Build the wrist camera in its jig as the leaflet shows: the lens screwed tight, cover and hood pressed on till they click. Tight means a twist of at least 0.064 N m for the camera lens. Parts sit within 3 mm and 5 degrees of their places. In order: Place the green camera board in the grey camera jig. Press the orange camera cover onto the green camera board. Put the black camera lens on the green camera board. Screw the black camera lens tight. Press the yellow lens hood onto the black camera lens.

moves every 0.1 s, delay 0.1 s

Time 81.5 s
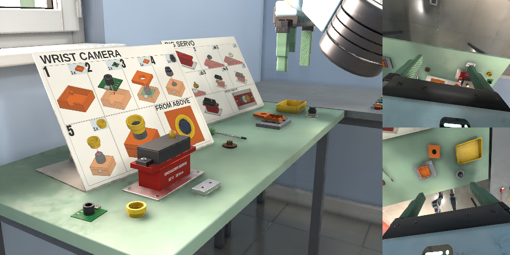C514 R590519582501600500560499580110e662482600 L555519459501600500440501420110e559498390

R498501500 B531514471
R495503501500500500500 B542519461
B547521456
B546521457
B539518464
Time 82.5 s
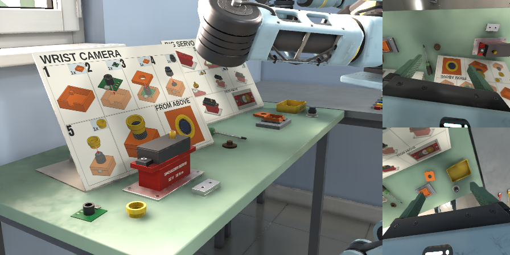C514 R583519606500600500574499568110e657482611 L525519492501600500426501432110e516498424

hold
hold
hold
hold
hold
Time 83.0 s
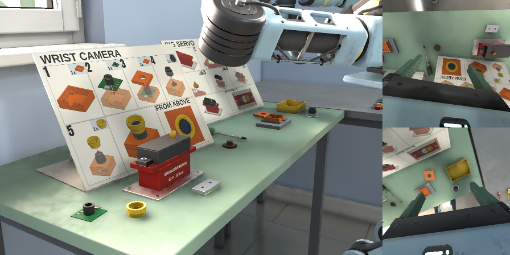C514 R583519606500600501574499568110e657482611 L525519492501600500426501432110e517498423

L495502495
L490505487500500500489
L481509477
L474512468500500500481
L469514462
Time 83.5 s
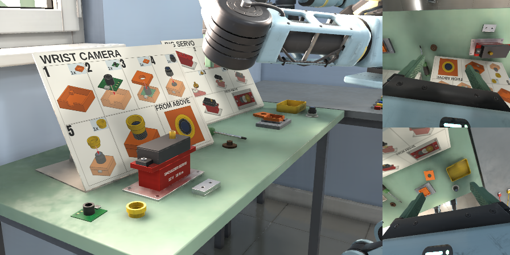C514 R583519606500600501574499568110e657482611 L519522485501600500426501432092e521500413

L467514460500500500489
L467515460
L467515460499500500490
L466515460499499500500
L466515460500497501490
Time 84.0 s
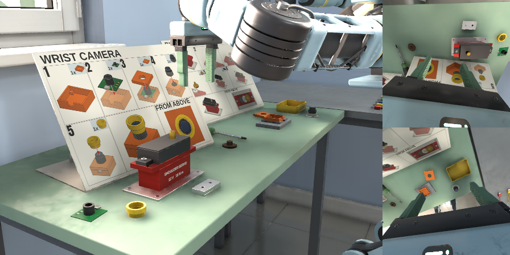C514 R583519606500600501574499568110e657482611 L500530464502600500426501432068e532501397

L467515460500495501500
L467515460500495501489
L467515460500495500500e507501492
L467515460499494500490e504503496
L466515461500494501500e500502499
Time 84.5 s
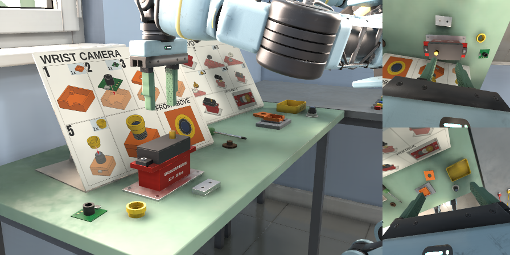C514 R583519606500600501574499568110e657482611 L482538442501600501432501426040e537501391

L467516461500495501500
L467516461500495501500
L467517461499496501500
L469523465
L472531470
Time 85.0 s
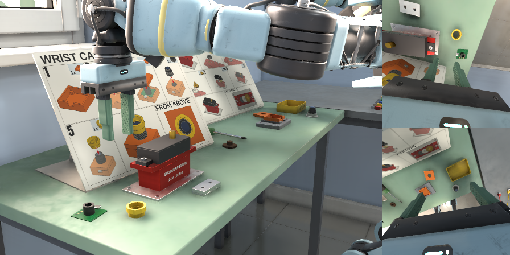C514 R583519606500600501574499568110e657482611 L465546422501600500439501421037e535501393

L479538478
L486541486
L493533494
L497522499
L499510501
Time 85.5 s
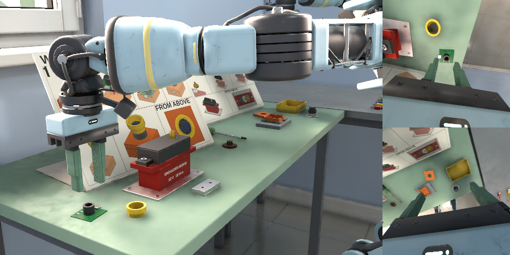C514 R583519606500600501574499568110e657482611 L455565411500600500439500421037e531504397

L500503501
hold
hold
hold
L499503501
L499507501500500499497
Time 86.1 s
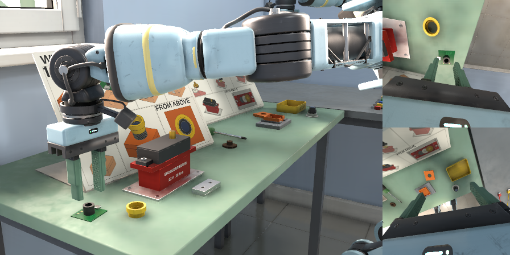C514 R583519606500600501574499568110e657482611 L455567411500600500439500421037e531504398

L499511501
L499514500501500500500
L499512500
L500508500
L500504500
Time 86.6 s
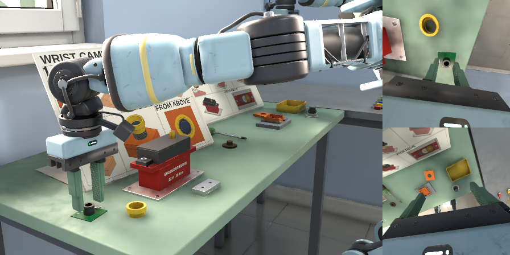C514 R583519606500600501574499568110e657482611 L455573411500600501439501421034e530505399

hold
hold
L500500500500500500479
hold
hold
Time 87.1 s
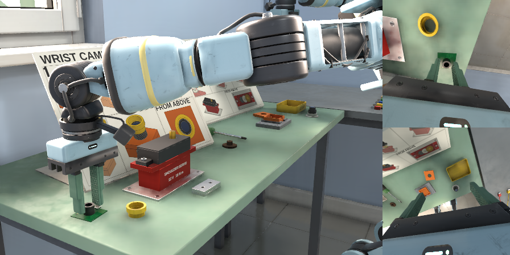C514 R583519606500600501574499568110e657482611 L455574411500600501439501421022e530505399

hold
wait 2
L500492500500500500490
L502483499500501500500
L509472494500505500500
L519465488500508500500
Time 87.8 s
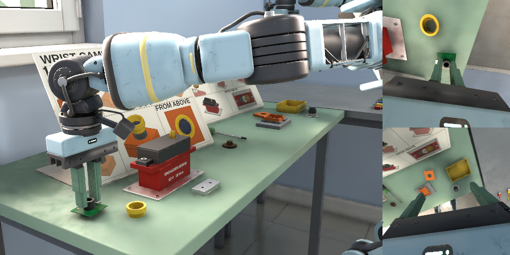C514 R583519606500600501574499568110e657482611 L455571411500600501439501421019e530505399

L531470480500510500500e530491469
L541480476500511499500e539492466
L548489483500511499500
L551493494500512499500
L547495514500512499500
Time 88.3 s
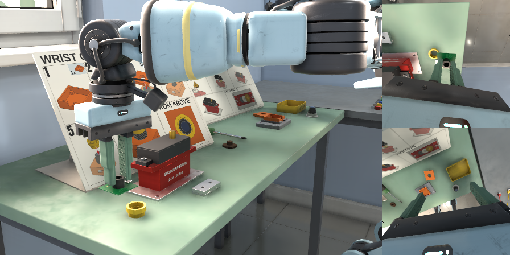C514 R583519606500600501574499568110e657482611 L475557402500600500424500435019e552498379

L541496531500511499500
L535498542500511499500e512499494
L532499546501512499500
L530499548501512499500
L529499548500511499500
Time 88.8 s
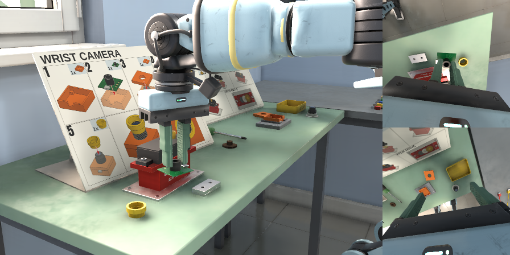C514 R583519606500600501574499568110e657482611 L495555418500600500412500452019e559496376

L529499549500511500500e490502505
L529499548501511500500e486506507
L529498548501511499500e482505509
L529498548500512499500e477504512
L530499548500512500500e472507518
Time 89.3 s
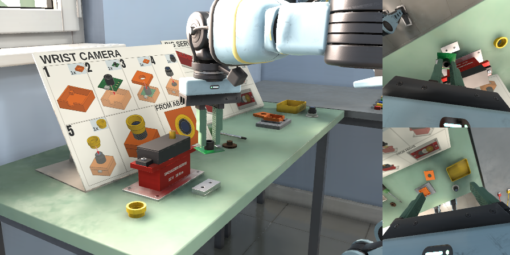C514 R583518606500600501574499568110e657482611 L511554443500600500404500471019e553497379

L529498548501511500500
L529499548501511499500
L529499548500511499500
L529498548500511500500
L530498548500511500500
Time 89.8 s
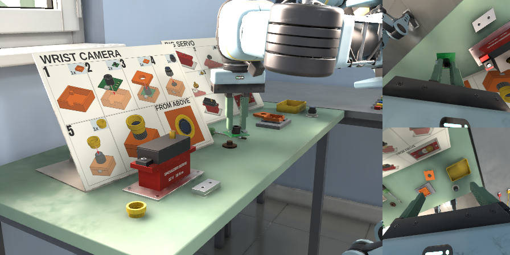C514 R583519606500600501574499568110e657482611 L528553469501600500400501492019e536501392

L530498548501511500500
L529498548501512500500
L530498547500512500500e471507565
L530499547500511499500
L530498548500511500500
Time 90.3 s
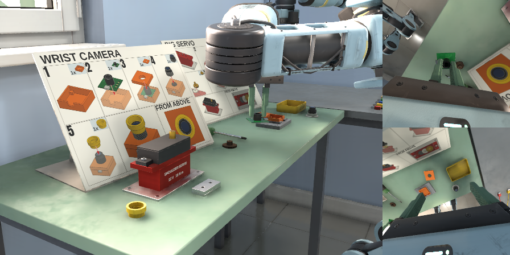C514 R583519606500600501574499568110e657482611 L546552497500600499401500516019e514508431

L530499548500511500500
L530498548501511500500
L530498547501511499500e503500565
L530498547501511500500
L530498547500512500500
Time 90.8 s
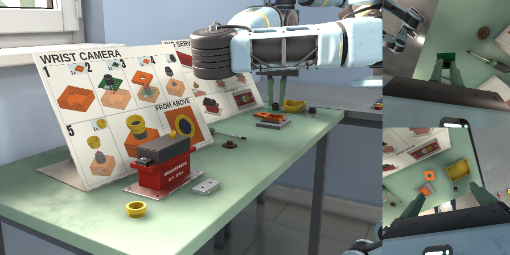C514 R583519606500600501574499568110e657482611 L563551522501600499407501536019e514510469

L530498547500512500500
L529499547501511499500e519490550
L524501549501511500500e521483546
L515504550501511500500e522490540
L495511545500511500500e516502526
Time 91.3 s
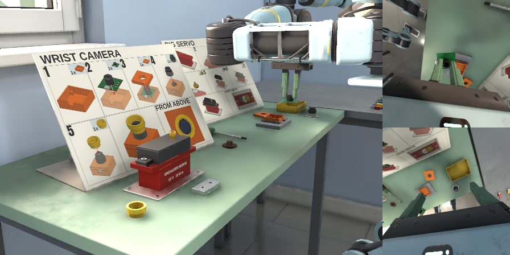C514 R583519606500600501574499568110e657482611 L577551546501600499416501554019e523506492

L477518537500511500500e507508510
L474523524501510499500e501511501
L479524514501507500500
L488519506
L495512502500501500500
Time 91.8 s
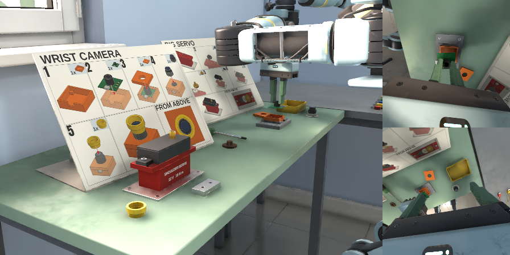C514 R583519606500600501574499568110e657482611 L570561563501600499427501568019e528509499

L499507500
L499504499
hold
L500501500
hold
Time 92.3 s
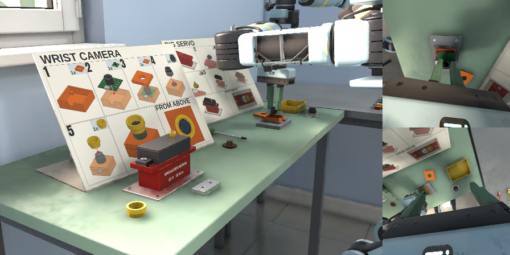C514 R583519606500600501574499568110e657482611 L569564564501600499427501569019e528512499

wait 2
L500500499501502500500
L501502498501506500500
L501504497500508500500
L501504498
L500504499
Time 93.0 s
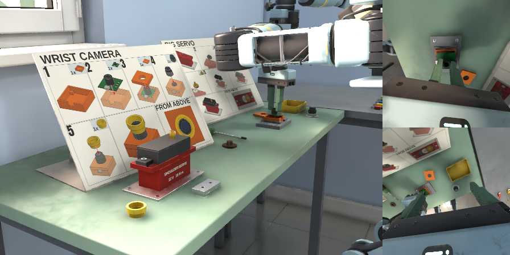C514 R583519606500600501574499568110e657482611 L569566563501600500433501574019e527512498

L500504500
L500504500
L500503501
L500500500
hold
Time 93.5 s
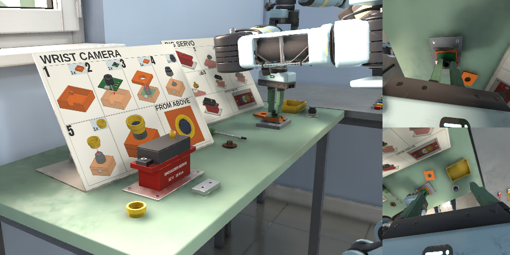C514 R583519606500600501574499568110e657482611 L570567563501600500433501574019e527513498

hold
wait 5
L500500500500500501500
hold
L499502500
L499503500
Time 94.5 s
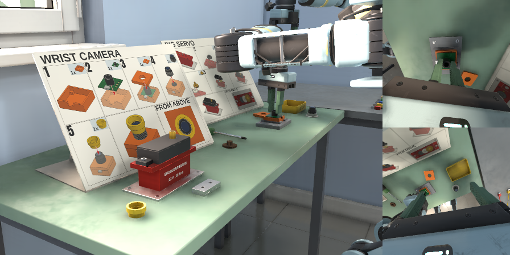C514 R583519606500600501574499568110e657482611 L570567563500600500433500574019e527513498

L500500500
hold
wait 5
L499500500
hold
L499500500501499500500
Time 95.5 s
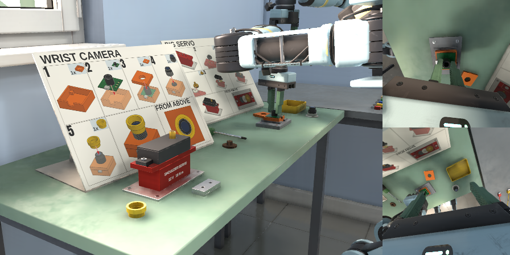C514 R583519606500600501574499568110e657482611 L569567563500600500433500574019e527513498

L500501500
L500503500500500499500
L501504500
L500500500500500500500
hold
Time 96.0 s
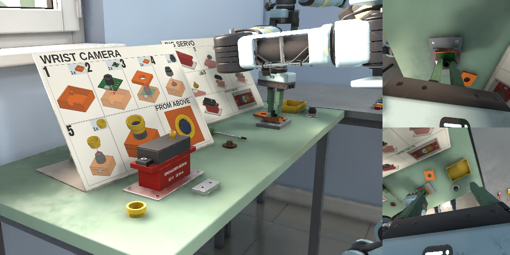C514 R583519606500600501574499568110e657482611 L569567563500600500433500574019e527513498

hold
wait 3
L501500500
L501500500499501500500
L501500500
L501501500
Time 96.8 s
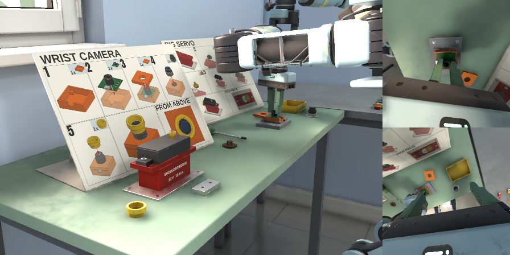C514 R583519606500600501574499568110e657482611 L569567563500600500433500574019e527513498

hold
L500503500
L500504500
L500504500
L500503500
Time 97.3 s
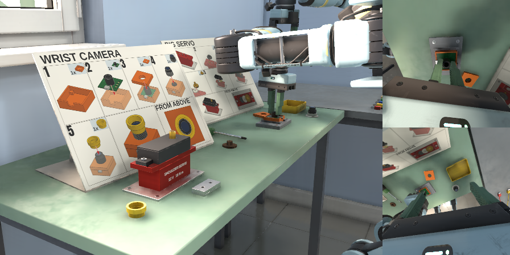C514 R583519606500600501574499568110e657482611 L570568563500600499433500574019e527514498

hold
hold
L500501500500500500510
L500501500500500500507
hold
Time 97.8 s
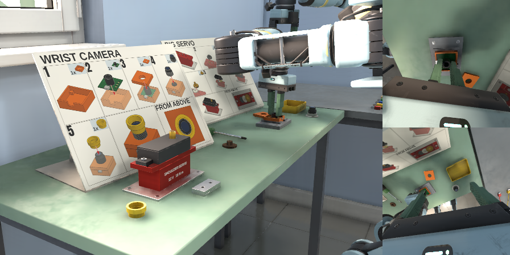C514 R583519606500600501574499568110e657482611 L570569563500600500433500574027e527514498

hold
hold
hold
R498505498 L499493498
R496512495500501500491 L496486494500499500503
R492523491 L488484481500498500500
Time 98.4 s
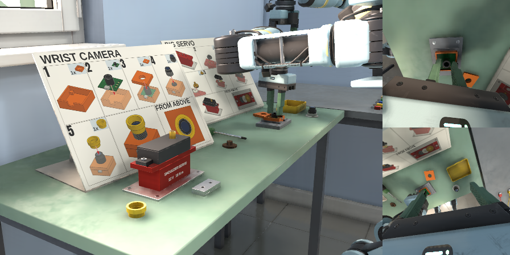C514 R582520605500600501574499567110e657482611 L569567562500600500433500574026e527514498

R488533488500502500483 L480485467500497500500
R485540486 L475488458500496499500
R484542484500502500491e486518497 L473491454500496499500e479493452
R484543484500502500500e484518495 L472492453499496500500
R484544484500502501492e485521495 L472491453499496500504
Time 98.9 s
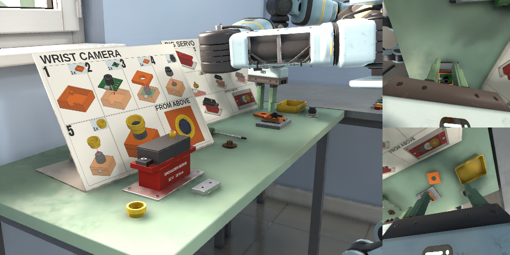C514 R575540598501600501576499565084e651491610 L557560542501600500428500570029e517511480

R484544484499503501500e485521494 L473492454499496500500
R485544485499503500493 L473492454500496500500
R487541488500502500500 L472491453500496500500
R490538490 L472492453499496500503
R494528494500501501500 L473492454499496500500
